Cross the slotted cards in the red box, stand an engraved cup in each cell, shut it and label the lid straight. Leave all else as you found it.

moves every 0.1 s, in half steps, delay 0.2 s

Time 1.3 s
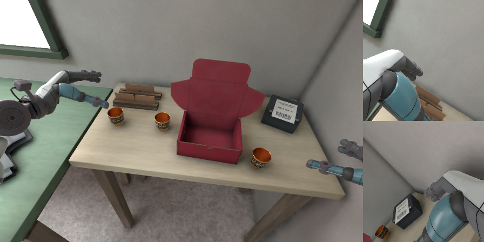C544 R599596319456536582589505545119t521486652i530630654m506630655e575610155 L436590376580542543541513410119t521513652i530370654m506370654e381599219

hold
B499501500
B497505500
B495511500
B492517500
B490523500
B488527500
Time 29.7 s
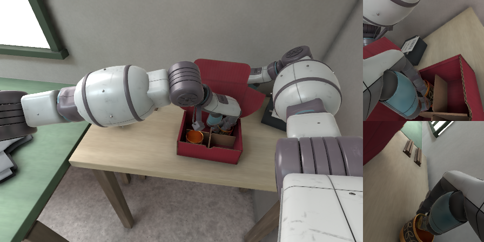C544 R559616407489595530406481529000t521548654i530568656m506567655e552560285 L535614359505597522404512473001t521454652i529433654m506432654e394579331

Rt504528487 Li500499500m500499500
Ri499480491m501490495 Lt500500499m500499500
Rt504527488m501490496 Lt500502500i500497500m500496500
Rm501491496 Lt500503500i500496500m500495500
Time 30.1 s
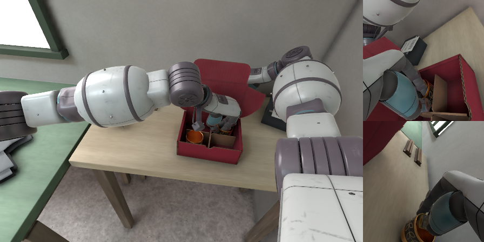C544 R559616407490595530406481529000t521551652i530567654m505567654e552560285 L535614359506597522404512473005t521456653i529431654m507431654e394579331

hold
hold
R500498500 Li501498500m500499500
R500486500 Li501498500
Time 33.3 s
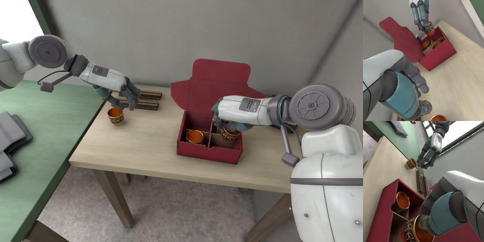C544 R534597345497589545412476541000t521551653i528567654m506567654e562600212 L452605375521596520402521504017t521461654i530423654m505424654e318557315

hold
hold
hold
R502500499498496501500
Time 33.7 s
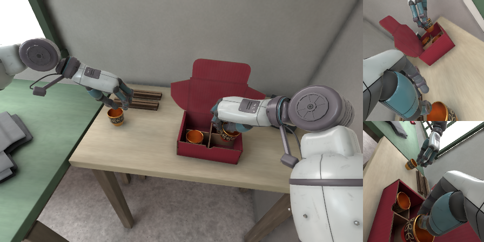C544 R533597345497589545412476541000t521551653i528567654m506567654e561600212 L448606376521595524402521505017t521461654i530423654m505423654e313555312

R502504499496490500500
R504512498493482499500
R504518498489474500500 L500502500
R504518498487468501500 L500514500501500502500
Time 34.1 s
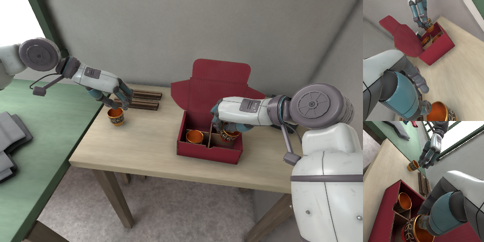C544 R533598344494590543410477537000t521551653i528567654m506567654e562599213 L448606376521595524402520505017t521461654i530423654m505423654e313555312

R504520498487466501500 L500528500
R504524498487470501500 L500538500
R504528498487474501500 L498540501t500497500i500501500m500502500
R502536499492482501500 L500534500t500494500i500504500m500505500
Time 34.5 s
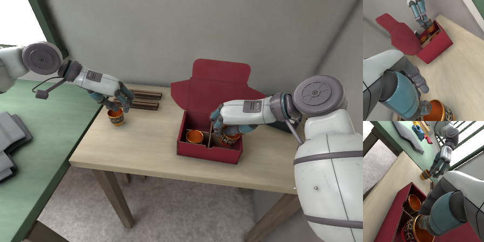C544 R534602343485593533404479518000t521551653i528567654m506567654e566595220 L448609376520595524402520505017t521461654i530423654m505423654e313556312

R500542500 L500522500t500494500
R500540500 L499510498t500494500i500505500m500505500
R500528500499500498500t503527488i501479491m501492496 L499502498t500495500i500505500m500505500
R500518500e490506498 Lt500495500i500505500m500505500
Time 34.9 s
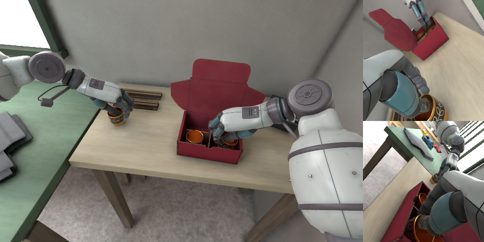C544 R534610343481594527403478509000t521551653i528567654m506567654e566594225 L448616376520595524402520505008t521455654i530427655m506428654e314558311

R500512500t502521492i501484494m500494498 Lt500495500i500505500m500505500
Rt501507498i500495498m500498499 Lt500499500i500505500m501500500
Rt500500499i499501500m499500500 Lt501489496i500506497m501503498
Rt500500499m500501500 Lt503478491i500513494m501507496
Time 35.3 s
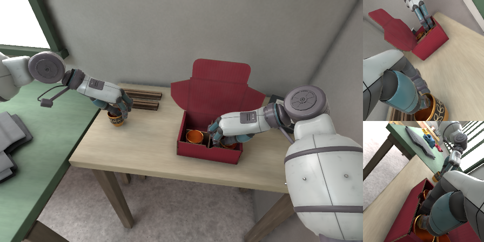C544 R534614343482595527403479509000t520550653i529567654m506567654e564595224 L447615376520595524402520505000t521451654i530432655m505433655e314558311

Ri499501500 Lt504469486i499517491m500510495
Rt501500500i500501500m501501500 Lt504472487i499518492
Rt500498500i500503499m500503499 Lm501511495
Rt501493500i501508499m500508499 Lt504473488
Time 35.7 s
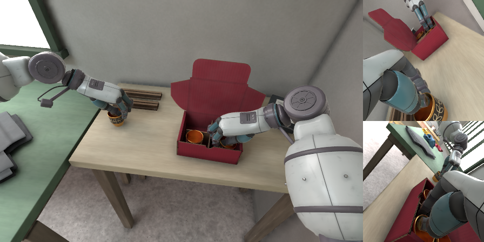C544 R534614343482595527403479509000t520548653i527569655m505568654e564595224 L447616376520595524402519505000t521448653i529433654m506433654e314558311

Rt501492500i501507500m500507500
Rt501495501i502504501m500504501
Ri501500501
Ri501499500 L500488500
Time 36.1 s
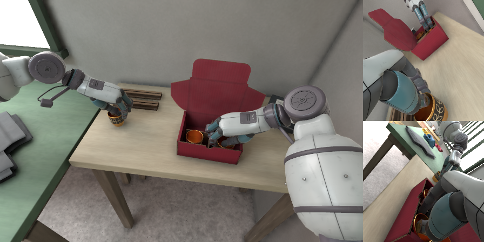C544 R534614343482595527403479509014t521541653i528576654m506575654e564595224 L447616376520595524402519505000t522448653i531433654m507433654e314558311

L504474498
R502500499 L524460494502500499500
L548454485505502496500
L574454478507504495500
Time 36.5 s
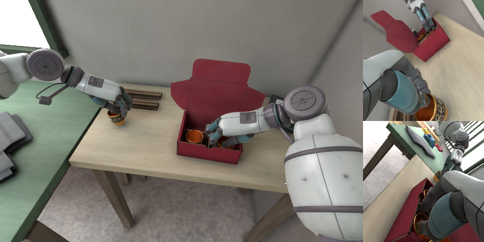C544 R534614343482595527403479509014t521541654i530575654m506576654e564595224 L448612376520595524402520505000t522448653i531433654m507434654e314557311

R502498499 L587458474507504495500
R502492499 L594460471506504493500
R500480500t500499500i500501500m500501500 L597458472506504493500
R501462502501500502500t500495500i500505500m500505500 L597460472504504494500
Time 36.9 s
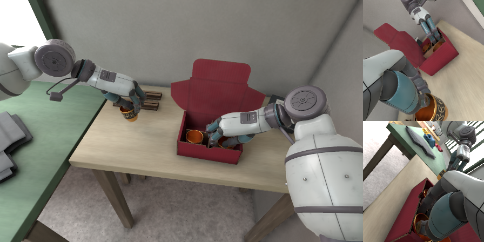C544 R534614343482595527403479509014t521541654i530575654m506576654e564595224 L464603371524593528403523508000t522448653i531433654m507434654e321561315

R505446502500500504500t500492500i500508500m500508500 L597458472502506495500
R519430504498498510500t500489499i500510500m500510500 L596462475500506496500
R531420506495494518500t500489499i500511500m500511500 L600464478498506496500
R544410507496490526500t500490500i500509500m500509500 L602472479497508497500
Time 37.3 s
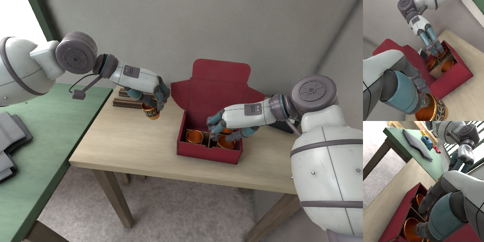C544 R535605343480594527403477509026t521535654i530581654m506582654e566593226 L484595366529591529404526512000t522448653i531433654m507434654e336569321

R551408506500486530500 L603480481497510499500
R551410501509482529500 L597492487497510503500
R544418496515480524500t500499500e521468528 L587506494496510506500
R535434491525480517500e531466506 L571522503495510509500
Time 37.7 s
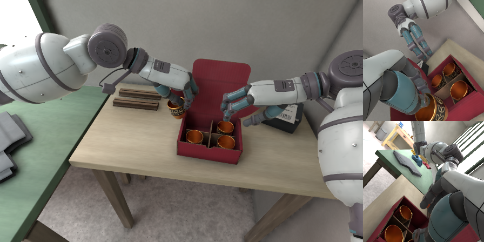C544 R543586344461589524408460501047t521524653i530592654m506592654e570587234 L506590361531592525405528517000t522448653i531433654m507434654e355573329

R531452491531480510500e537464490 L553532507496510511500
R523470492535482504500e532472484 L533530510497508508500
R520482496537486499500e518486487 L517526508499506507500
R518490501537488495500e505498491
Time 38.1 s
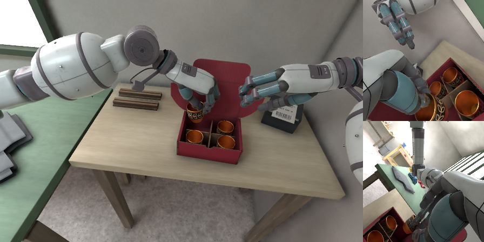C544 R550573343448579533415452480048t521524653i530592654m506592654e575580236 L519595362526594520405521523000t522448653i531433654m507434654e373573334

R518496507538490492500 L501502502
R522504514536492488500 Lt505472488i498518492
R527510521537496486500
R533510531536500482500
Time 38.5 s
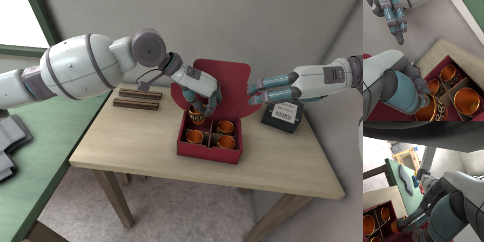C544 R554571344447570548416463461048t521524653i530592654m506592654e577578234 L520597363524595519405519525000t522448653i530433654m507434654e376572335

R539514539532504479500
R544514550530508478500
R547514556525510478500
R540510550519510483500
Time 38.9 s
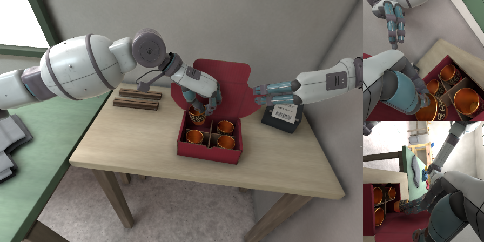C544 R562573352456562565412485454048t521524653i530592654m506592654e577579235 L520597363524595519405519525000t521449653i528433654m507435654e376573335

R528506534512510488500
R514504516
R504500505
hold
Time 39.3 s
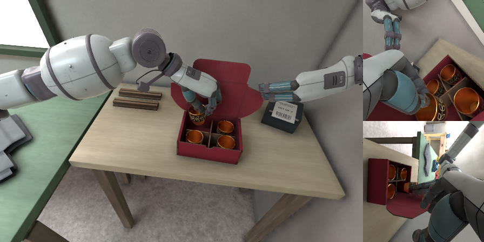C544 R570575361466558575409500459048t521524653i530592654m506592654e577577237 L520597363524595519405519525000t521449653i528433654m507435654e376573335

hold
L502504504499494503500i501519492m500508496
L501512508500488504500
L502526510499486507500
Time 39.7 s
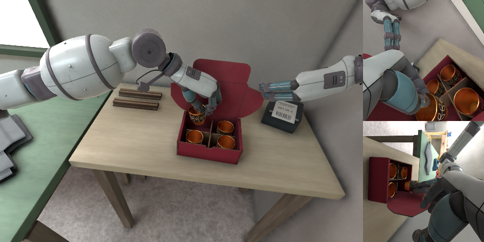C544 R570575362467558575409500459048t521524653i530592654m506592654e577577237 L520597363524595520405519524000t521449653i528433654m507435654e376573335

L500540511499486507500
L501552506e503512492
L501554502
L500546500
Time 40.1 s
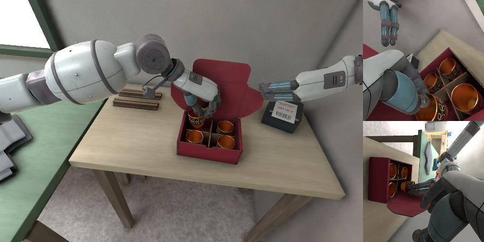C544 R570575362467558575409500460048t521524653i530592654m506592654e577577237 L520604365518596521402515515000t521449653i528433654m506435654e378574334

L500534500
L500522500
L500512500t503478491i501515494m500506497
Lt501493497i501505498m500502499
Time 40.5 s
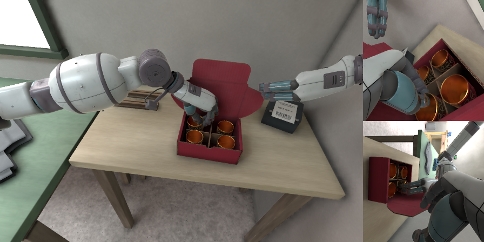C544 R570575362467558575409500460048t521524653i530592654m506592654e577577237 L520613365518596521402515515000t521449653i528433654m506435654e377577332

Lt500501500i499500500m500499500
Li499499500
Li499499500m500499500
Lt501500500i500499500m500499500
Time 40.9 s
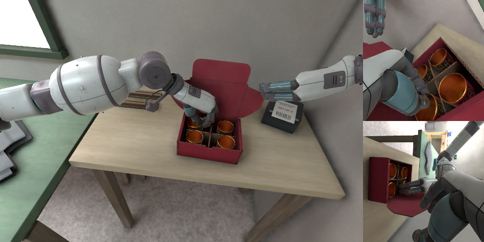C544 R570575362467558575409500460048t521524653i530592654m506592654e577577237 L520614365518596521402515515000t521451653i528432654m506434654e377578331

Lt500502500i500497500m500497500
L500500500t500508500i501493500m500492500
Lt500508500i502492500
Li502495500
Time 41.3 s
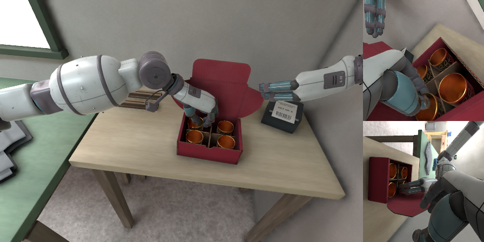C544 R570575362467558575409500460048t521524653i530592654m506592654e577577237 L520614365518596521402515515002t521452653i527429655m506431654e377578331

Lt500502500i501499500
Li501502500
hold
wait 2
L498500501
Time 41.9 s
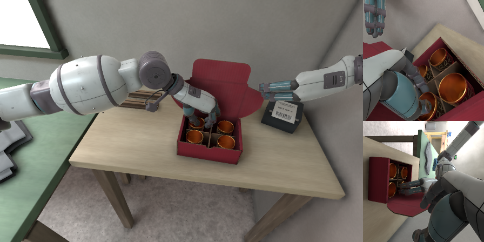C544 R570575362467558575409500460048t521524653i530592654m506592654e577577237 L520614365518596521402515515014t521459653i530424654m506425654e377578331

hold
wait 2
L499492498
L499482498t500502500i500498500m500498500
L498466501t500506500i500495500m500494500
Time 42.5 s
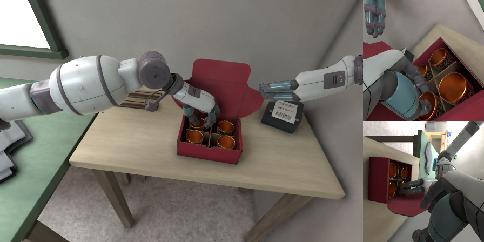C544 R570575362467558575409500460048t521524653i530592654m506592654e577577237 L520614365518596521402515515014t521459653i530424654m506425654e377578331

L497456499502500499500t500509500i500492500m500491500
L492454497508502492500t500508500i500492500m500492500
L485464491514506487500i500495500
L475476489520508480500
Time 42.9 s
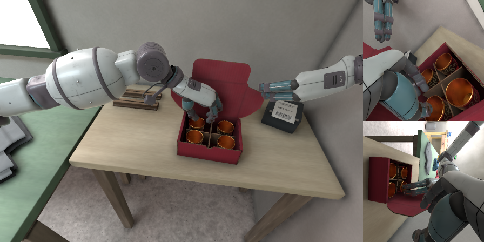C544 R570575362467558575409500460048t521524653i530592654m506592654e577577237 L520606365519596522402516515028t521466653i530418654m506418654e377576333

L472482486525510478500
L466484487527512477500
L464482488530514478500
L460482489531516482500
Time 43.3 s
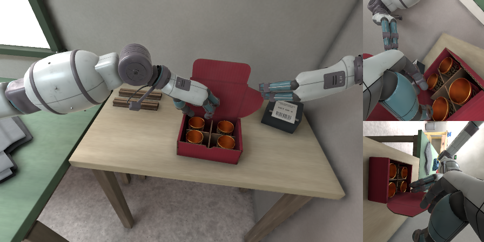C544 R570575362467558575409500459048t521524653i530592654m506592654e577577237 L516601363533588535407526525034t521469653i530415654m506415654e367577329

L457480491531518486500
L454474494531518491500
L451470498531520495500
L449468503531524501500
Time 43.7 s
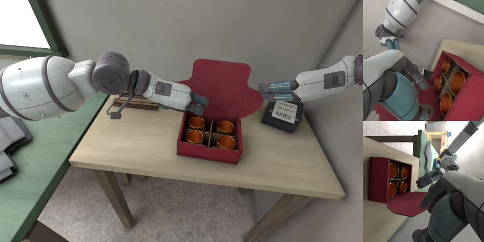C544 R570575362467557575409500459048t521524653i530592654m506592654e577577237 L508596361548574548414529542034t521469653i530415654m506415654e352575325

L448466510528526505500
L452464515524528509500
L455464522522528514500
L460462533518530516500
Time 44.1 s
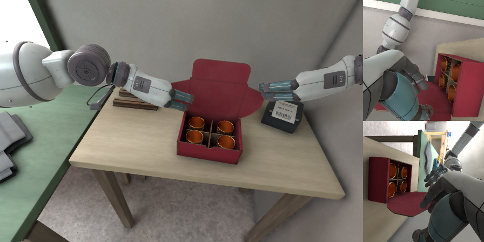C544 R570575362467557575409500459048t521524653i530592654m506592654e577577237 L497588362556563554422517560034t521469653i530415654m506415654e339563327

R500500500 L466462541514532516500
L477460552506534515500
L488464556502532510500e531476530
L499474547500526504500e533488525
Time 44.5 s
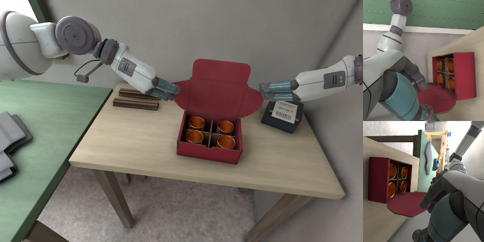C544 R570575362467558575409500460048t521524653i530592654m506592654e577577237 L489580369561562549436501577034t521469653i530415654m506415654e334551332

L505484531498516501500e527496516
L505492515
hold
L500500500500500500500
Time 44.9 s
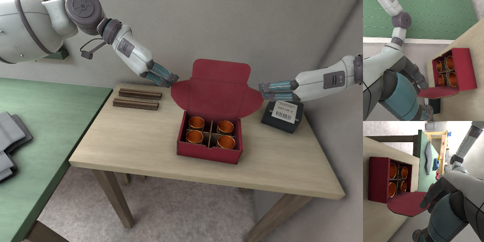C544 R570575362467558575409500460048t521524653i530592654m506592654e577577237 L489576377566564539449500586034t521469653i530415654m506415654e340548336

hold
hold
R495508502 L506506499
R488514503499500498500 L513514499501502502500
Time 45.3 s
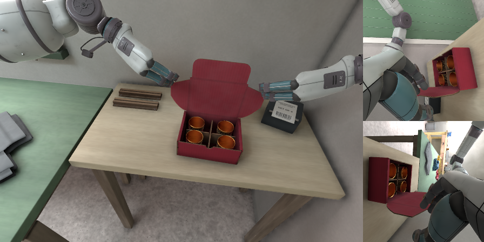C544 R570575362467558575409500460048t521524653i530592654m506592654e577577237 L489576377566564539449500586034t521469653i530415654m506415654e341548337

R482524504 L519522498
R479528503t500502500i500499500m500498500 L523526498499500503500t500498500i500501500m500501500
R476534504t500505500i500496500m500495500 L524530496t500494500i500504500m500504500
R477528503t500505500 L524526496500500500500
